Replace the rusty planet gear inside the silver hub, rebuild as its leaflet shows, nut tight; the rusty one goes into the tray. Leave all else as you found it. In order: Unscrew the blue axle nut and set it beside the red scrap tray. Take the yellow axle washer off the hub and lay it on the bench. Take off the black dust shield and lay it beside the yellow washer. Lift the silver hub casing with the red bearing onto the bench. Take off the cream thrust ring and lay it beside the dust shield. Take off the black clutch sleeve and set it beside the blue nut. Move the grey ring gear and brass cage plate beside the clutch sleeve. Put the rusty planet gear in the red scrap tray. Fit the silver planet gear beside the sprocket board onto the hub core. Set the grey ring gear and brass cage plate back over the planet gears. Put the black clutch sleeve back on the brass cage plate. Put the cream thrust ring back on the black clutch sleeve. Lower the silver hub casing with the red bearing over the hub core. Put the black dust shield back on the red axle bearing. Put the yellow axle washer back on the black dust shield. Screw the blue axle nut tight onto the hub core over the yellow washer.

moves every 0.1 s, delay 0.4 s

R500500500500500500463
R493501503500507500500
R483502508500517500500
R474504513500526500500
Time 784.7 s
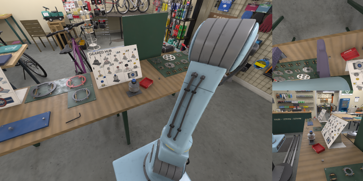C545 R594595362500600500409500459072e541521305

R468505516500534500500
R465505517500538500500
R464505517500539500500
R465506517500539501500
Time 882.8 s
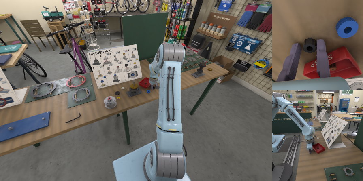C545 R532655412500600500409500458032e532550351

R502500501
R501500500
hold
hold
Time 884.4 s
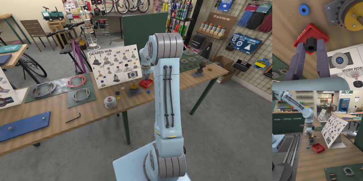C545 R511624407500600500402500479022e521536336

R488506497500504501500
R496510499
R500510500500500500500
R500508500
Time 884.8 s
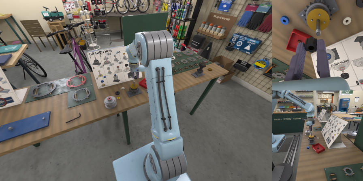C545 R491618402501600500400501498022e510534330

R500504500
hold
hold
hold
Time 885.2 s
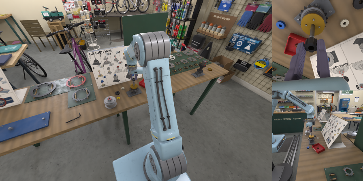C545 R490621401500600500400500499022e509534331

R500504499500492500500
R500508499500484500500
R501508499500482500500
R501505498500483500500
R500510499500486500500
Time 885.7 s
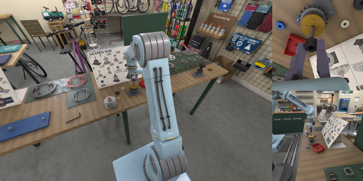C545 R490622401500600500400500499022e509535331

R500516499500490500500
R500520499500492500500
R500520499500492500500
R500516500500494500500
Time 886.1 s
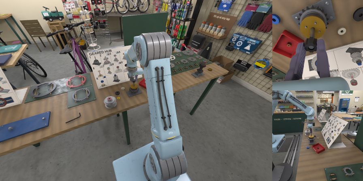C545 R491625400500600500403500474022e511535333

R500511500
hold
R500501500
hold
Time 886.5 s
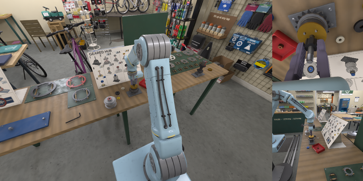C545 R491633400500600500408500461022e511538336

hold
R500500499500500500515
R499499499
R498492500
R498482500
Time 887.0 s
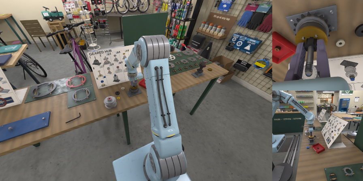C545 R491636400500600500409500459022e511538337

R499468499
R499459500
R493465504
R485480508
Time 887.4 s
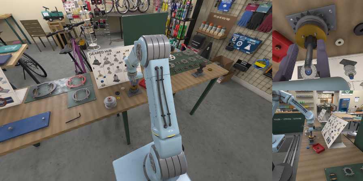C545 R490633400500600500409500459037e511538336

R474502513
R465519517
R461533518
R463542517
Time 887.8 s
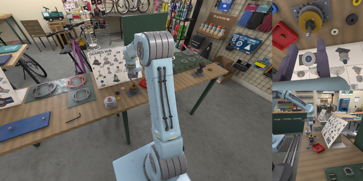C545 R488619401500600500409500459037e512534331

R471548513
R480550510
R489544505
R496533502
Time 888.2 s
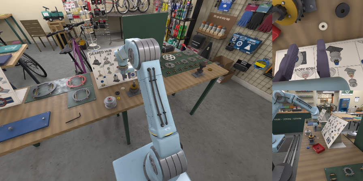C545 R473628408500600500409500459037e504542339

R499516500
R500505500
hold
hold
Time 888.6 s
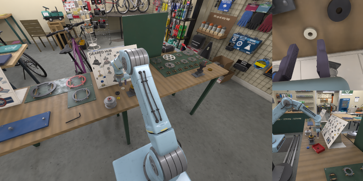C545 R465648412500600500409500459037e496555348

R500506501
R500511500
R500513500
R500510500
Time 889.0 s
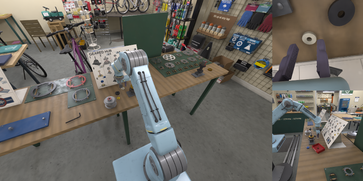C545 R465651412500600500409500459037e495557350

R501506500
hold
hold
hold
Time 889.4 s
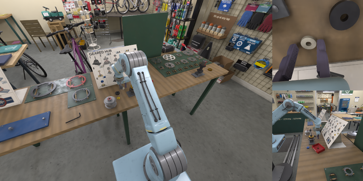C545 R465655412500600500409500459037e495559351

R501500501500500500463
R502500501
hold
hold
hold
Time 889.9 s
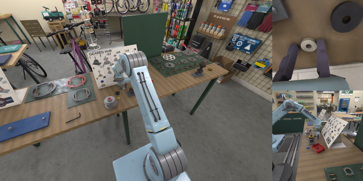C545 R465656412500600500409500459037e495559352

R501485500
R503469499
R508455496
R515447493
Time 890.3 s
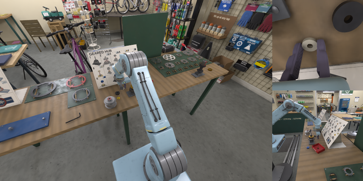C545 R466656412500600500409500459027e495559352

R524445488
R531450484
R536457482
R537465481
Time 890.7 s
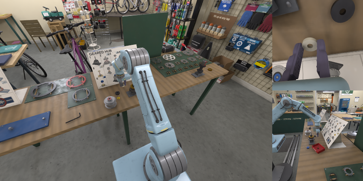C545 R468641411500600500409500459027e499549345

R530484485
R520501490
R510511496
R504513498500499500500
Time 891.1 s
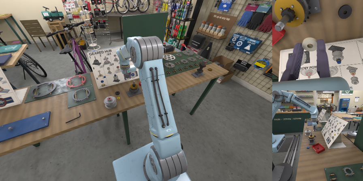C545 R480622405500600500409500459027e507538335

R501512500
R500509500
hold
hold
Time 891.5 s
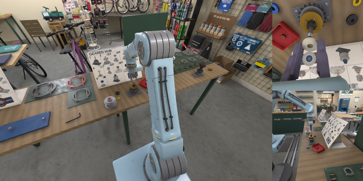C545 R490619400500600500409500459027e512533330

hold
R500505500500493500500
R501509499500485500500
R501508498500482500500
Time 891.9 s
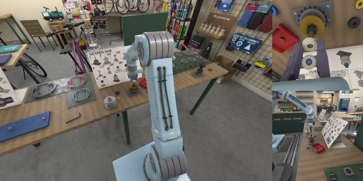C545 R490623400500600500409500458027e512534332

R501505499501481500500
R501510499500483500500e509502506
R501516499500485500500e507505509
R501517500500490501500
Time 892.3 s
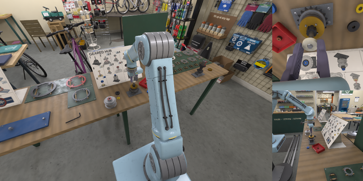C545 R490626399500600500416500446027e513535333

R500513500500495501500
R500507500500498500500
R500502500
hold
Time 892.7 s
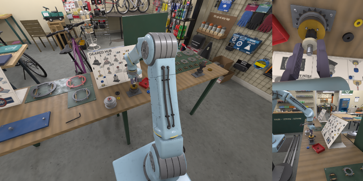C545 R491630399500600500430500428027e515536335

hold
R499501499500500500521
R499499499
R499493499
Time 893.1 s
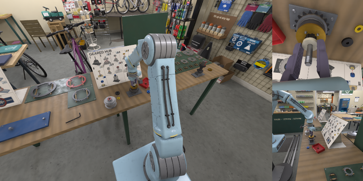C545 R491633399500600500434500425027e516537336

R499484499
R499471499
R498463499
R491469494500503500500
R480480487500505500500
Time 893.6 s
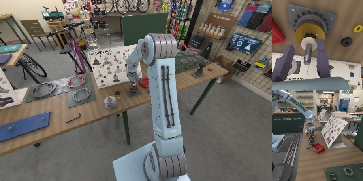C545 R491632398500600500434500425048e516536335

R468496479499508500500
R459508473499511500500
R453514470500512500500
R452514468500513500500
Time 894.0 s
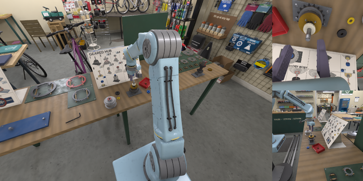C545 R489619397500600500433500426048e516532329

R454514469500513500500
R453515469500512500500
R456517471500511500500
R462520476500510500500
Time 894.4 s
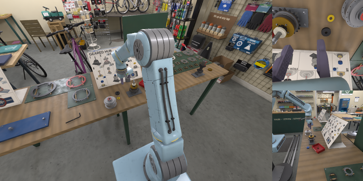C545 R472620386500600500422500437048e508530325

R477523486500507500500
R489523493
R497515497499501500500
hold
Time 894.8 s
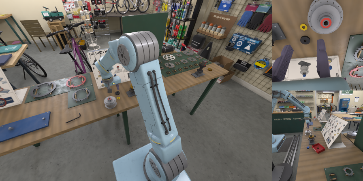C545 R452627373500600500412500452048e497532321

hold
hold
R500508500
R500515500
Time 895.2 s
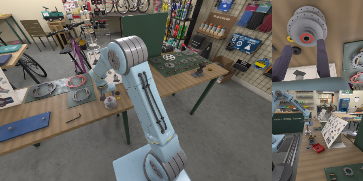C545 R445636368500600500409500458048e490535323

R500517501
R500513500
R500507500
R500502500
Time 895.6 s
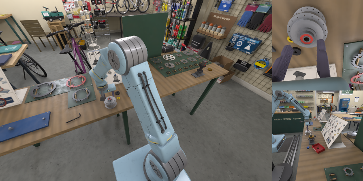C545 R445637368500600500409500459048e490536324

hold
hold
R501500501500500500460
R503500501500500500460
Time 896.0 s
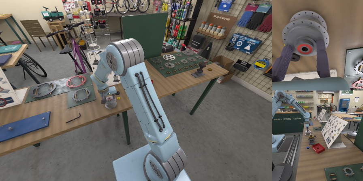C545 R445643368500600500409500458048e488538326

R502500501500500500460
R501500500500500500460
R500500500
hold
hold
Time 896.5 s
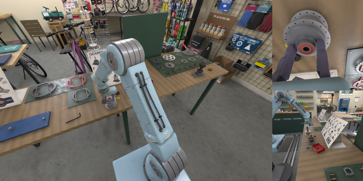C545 R446643369500600500409500458039e488538326

R500487500
R501472501
R506456504
R511447509
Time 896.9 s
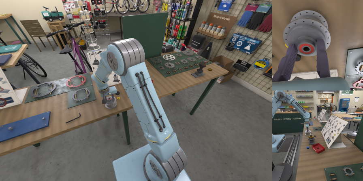C545 R446643369500600500409500458038e488538326

R520447515
R528453520
R535462526
R541469529
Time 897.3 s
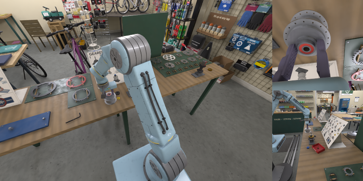C545 R448625371500600500409500458038e495532320

R544479532
R546484534
R546488533
R542492530501500500500
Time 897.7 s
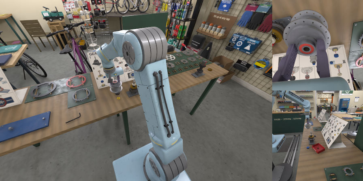C545 R461609380500600500409500459038e502528318

R532504523
R521518515
R510528507500500500500
R503531501
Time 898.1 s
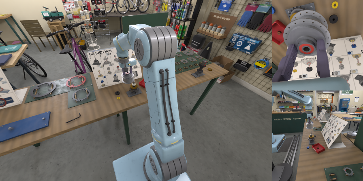C545 R481603394500600500409500459038e510528322

R500529499
R499525499
R500515500
hold
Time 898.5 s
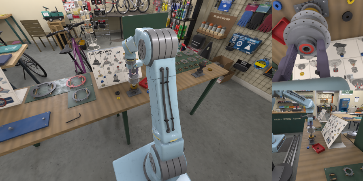C545 R489612399500600500409500458038e513531327

hold
hold
hold
R500501500
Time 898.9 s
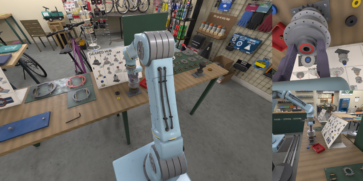C545 R489620399500600500409500458038e512533331

R500502500
R500504500
R500504500
R500505500
R500505500
R500505500
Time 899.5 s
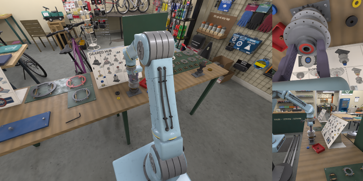C545 R489621399500600500409500458038e512534331

R500504500
R500504499
R500505499
R500505500
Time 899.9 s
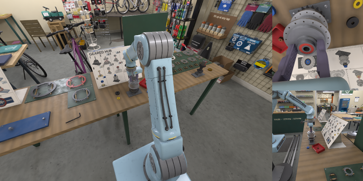C545 R489623399500600500409500458038e511534332

R500505500
R500505500
R500506500
R500506500
